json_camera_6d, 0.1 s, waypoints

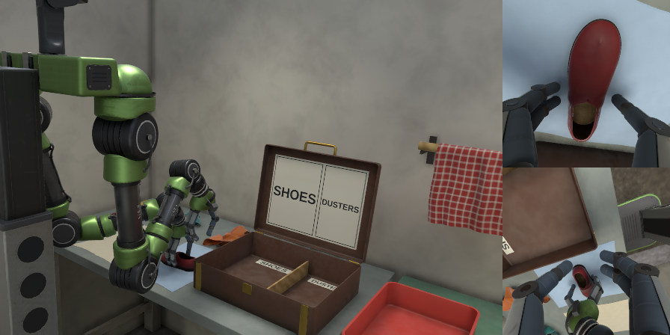R -165 220 1457, -5 97 23, -76 11 -64, 40, tips 0 -29 145, 12 28 147, -12 28 147. L -267 337 1640, -5 97 23, 50 -17 85, 75, tips 0 46 145, 12 -46 146, -12 -45 146. Base. Camera 1532, 5 -97 -23
{"right": {"position": [-0.165, 0.220, 1.457], "rotation": [0.646, 0.209, -0.734, -0.762, 0.112, -0.638], "gripper": 0.040, "thumb": [0.000, -0.029, 0.145], "index": [0.012, 0.028, 0.147], "middle": [-0.012, 0.028, 0.147]}, "left": {"position": [-0.267, 0.337, 1.640], "rotation": [-0.865, -0.157, 0.477, 0.499, -0.172, 0.849], "gripper": 0.075, "thumb": [0.000, 0.046, 0.145], "index": [0.012, -0.046, 0.146], "middle": [-0.012, -0.045, 0.146]}, "base": [0.000, 0.000, 0.000]}

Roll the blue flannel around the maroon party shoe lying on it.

{"right": {"position": [-0.184, 0.230, 1.459], "rotation": [0.633, 0.212, -0.745, -0.773, 0.109, -0.625], "gripper": 0.040, "thumb": [0.000, -0.029, 0.145], "index": [0.012, 0.028, 0.147], "middle": [-0.012, 0.028, 0.147]}, "left": {"position": [-0.268, 0.318, 1.635], "rotation": [-0.869, -0.159, 0.468, 0.492, -0.179, 0.852], "gripper": 0.075, "thumb": [0.000, 0.047, 0.145], "index": [0.012, -0.046, 0.146], "middle": [-0.012, -0.046, 0.146]}, "base": [0.000, 0.000, -0.001]}
